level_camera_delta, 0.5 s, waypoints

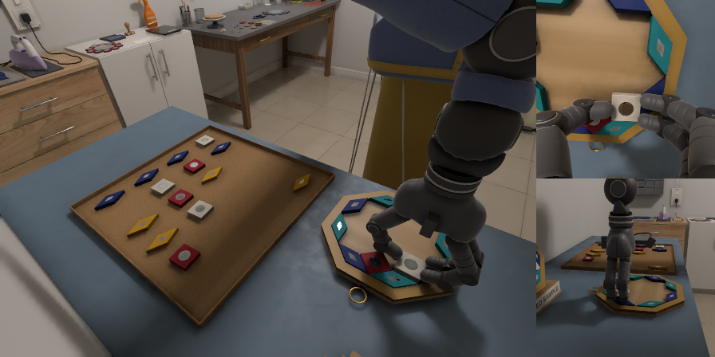R 220 435 281, 0 100 0, 80 0 -60, 33, tips 0 -28 159, 15 28 160, -15 28 160. Camera 461, -3 64 77, 100 5 0

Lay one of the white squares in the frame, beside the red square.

R500501497500500500485t500505498i500497499m500496499
